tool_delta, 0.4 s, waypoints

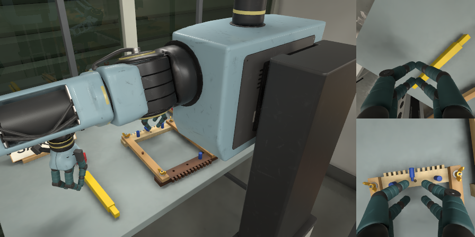R -105 567 934, -13 96 25, 88 0 47, 23, tips 19 -20 131, 19 19 130, -19 19 131, -19 -20 131. L -292 534 546, 0 100 1, 17 -1 98, 0, tips 19 6 131, 19 -7 131, -19 -7 130, -19 6 130. Base. Camera 641, 0 50 86, 100 -1 0

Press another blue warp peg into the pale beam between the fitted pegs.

R501500498500468500501t500500500i500500500m500499500r500501500 L500500500t500498499i500504499m500503499r500497499 B500500500
